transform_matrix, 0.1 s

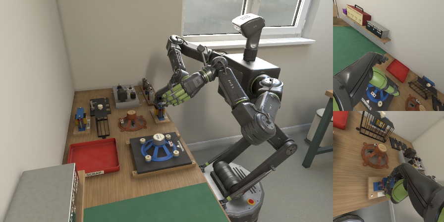R 457 -117 90, -1 0 -100, 84 -54 -1, 0, tips 17 37 106, 19 55 108, 6 45 63, -10 43 55, -22 42 51. L 499 174 322, 66 -51 -56, -61 -80 1, 96, tips 15 12 123, 21 -106 124, 4 -106 125, -13 -107 122, -28 -104 102. Base. Camera 751 971 698, -25 -84 -49, -96 28 2
right matrix: 0.537 0.843 -0.011 0.457 0.844 -0.537 0.004 -0.117 -0.002 -0.012 -1.000 0.090; gripper: 0.000; thumb: 0.017 0.037 0.106; index: 0.019 0.055 0.108; middle: 0.006 0.045 0.063; ring: -0.010 0.043 0.055; little: -0.022 0.042 0.051
left matrix: 0.446 -0.606 0.658 0.499 -0.333 -0.795 -0.507 0.174 0.831 0.007 -0.557 0.322; gripper: 0.096; thumb: 0.015 0.012 0.123; index: 0.021 -0.106 0.124; middle: 0.004 -0.106 0.125; ring: -0.013 -0.107 0.122; little: -0.028 -0.104 0.102
base: 0.000 0.000 0.000

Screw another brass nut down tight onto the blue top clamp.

right matrix: 0.824 0.567 -0.005 0.456 0.567 -0.824 -0.009 -0.115 -0.009 0.005 -1.000 0.091; thumb: 0.019 0.046 0.101; index: 0.021 0.045 0.101; ring: -0.010 0.044 0.055
left matrix: 0.447 -0.607 0.657 0.499 -0.334 -0.795 -0.507 0.174 0.830 0.007 -0.558 0.322
